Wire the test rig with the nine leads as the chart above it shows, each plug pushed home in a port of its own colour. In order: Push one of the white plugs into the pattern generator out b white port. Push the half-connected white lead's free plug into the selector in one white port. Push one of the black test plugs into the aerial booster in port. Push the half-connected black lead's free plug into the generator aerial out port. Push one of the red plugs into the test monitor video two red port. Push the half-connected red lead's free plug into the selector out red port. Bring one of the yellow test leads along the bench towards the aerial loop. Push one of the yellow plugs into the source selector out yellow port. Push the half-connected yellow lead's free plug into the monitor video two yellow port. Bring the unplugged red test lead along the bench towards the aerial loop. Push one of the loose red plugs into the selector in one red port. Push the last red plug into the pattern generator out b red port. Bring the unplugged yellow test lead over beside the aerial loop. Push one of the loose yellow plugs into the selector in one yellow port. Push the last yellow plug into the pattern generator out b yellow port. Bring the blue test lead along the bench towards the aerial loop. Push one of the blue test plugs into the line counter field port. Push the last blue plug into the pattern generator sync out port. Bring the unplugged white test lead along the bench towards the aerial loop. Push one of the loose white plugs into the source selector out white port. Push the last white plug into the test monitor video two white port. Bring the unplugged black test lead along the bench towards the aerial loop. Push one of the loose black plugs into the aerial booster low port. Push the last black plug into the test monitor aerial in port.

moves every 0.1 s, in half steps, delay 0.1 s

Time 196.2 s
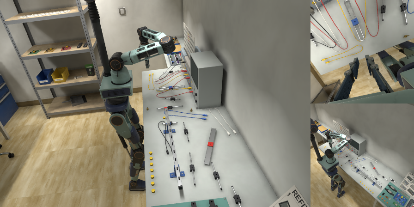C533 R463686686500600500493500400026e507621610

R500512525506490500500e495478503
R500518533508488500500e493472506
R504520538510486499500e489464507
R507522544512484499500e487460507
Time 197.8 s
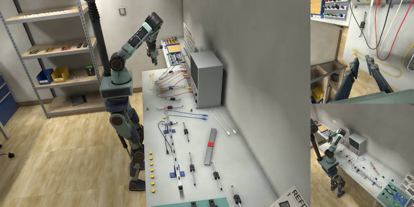C533 R475699726499586550557542429026e487584622

R450482531527466499500e452462537
R472486518523468492500e454466537
R512502499511470480500e456472538
R546512488503474472500e458476536
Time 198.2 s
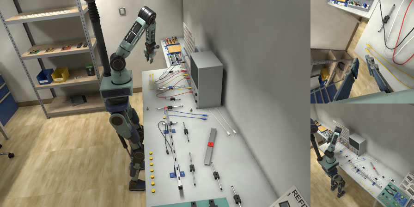C533 R466696732486576564573551455026e477575631

R556510483501476471500e459480533
R556502483500478469500e458480528
R554492484500478469500e458480523
R550484485501480471500e459480519
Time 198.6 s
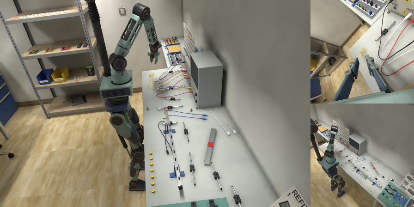C533 R477697729491577563590534472026e468571638

R546478488502482475500e460482514
R541476489500482477500e466486511
R536474489501484479500e469486508
R532474490501486481500e472488505
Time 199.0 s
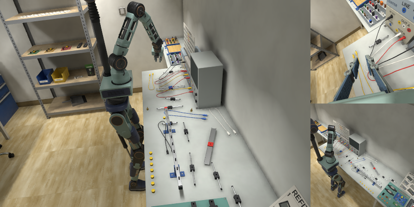C533 R487693726496577563598516487026e460567641

R527476491502488483500e476490504
R521480494501490487500e480492503
R515482496500492492500e486494502
R511486495500494494500e489496499
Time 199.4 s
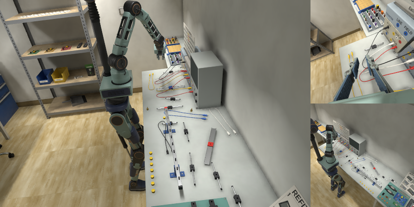C533 R493688724499577564600504497026e454564642

R506492498501498496500e494496500
R504498499e496498501
R502500499
hold
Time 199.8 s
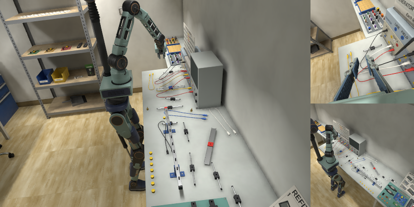C533 R495686723500577564600500499026e453564642

hold
R500516500
R500536500
R502560501500498500500
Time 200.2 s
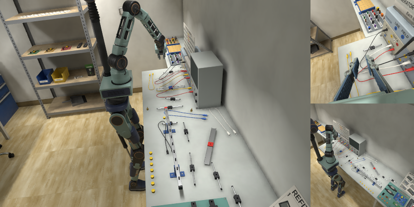C533 R495688723500577564600500499026e453564642

R504576501
R504578499
R502572499
R500556500
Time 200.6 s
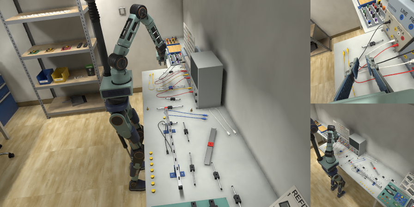C533 R495704724500577564600500500026e463572648

R500538500499500498500
R499520498
hold
R500500500
